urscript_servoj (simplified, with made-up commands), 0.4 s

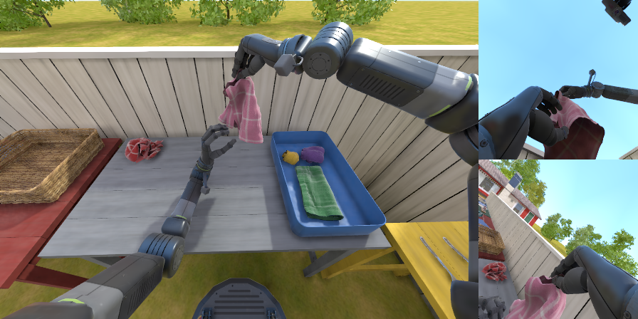R joints 108 38 -85 96 81 -26 22, 572 4 1236, 43 51 -75, 48 57 67, 0, tips 14 43 124, 21 50 125, 4 50 126, -12 47 122, -27 49 110. L joints 35 -2 -9 55 159 -82 -112, 530 34 1052, 22 -86 45, 11 -44 -89, 34, tips 15 -22 124, 21 -71 125, 4 -71 125, -12 -72 122, -28 -74 109. Torso joints 291. Base. Head 0 43. Camera 96 -1 1384, 70 0 -71, 0 -100 0
right: servoj([1.8777, 0.6619, -1.4906, 1.6694, 1.4158, -0.4457, 0.3866])
right: rq_move(255)
right: set_thumb([0.014, 0.043, 0.124])
right: set_index([0.021, 0.050, 0.125])
right: set_middle([0.004, 0.050, 0.126])
right: set_ring([-0.012, 0.047, 0.122])
right: set_little([-0.027, 0.049, 0.110])
left: servoj([0.6058, -0.0429, -0.1581, 0.9649, 2.7727, -1.4341, -1.9560])
left: rq_move(165)
left: set_thumb([0.015, -0.022, 0.124])
left: set_index([0.021, -0.071, 0.125])
left: set_middle([0.004, -0.071, 0.125])
left: set_ring([-0.012, -0.072, 0.122])
left: set_little([-0.028, -0.074, 0.109])
set_torso([0.291])
set_base([0.000, 0.000, 0.0000])
set_head([-0.0004, 0.7496])

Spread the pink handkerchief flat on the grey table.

right: servoj([1.8778, 0.6626, -1.4902, 1.6705, 1.4161, -0.4454, 0.3866])
right: set_thumb([0.020, 0.077, 0.105])
right: set_index([0.019, 0.029, 0.115])
right: set_middle([0.005, 0.039, 0.119])
right: set_little([-0.027, 0.050, 0.110])
left: servoj([0.6696, -0.0590, -0.2395, 0.8623, 2.8406, -1.4706, -2.0050])
left: set_thumb([0.015, -0.022, 0.125])
set_base([0.000, 0.000, -0.0001])
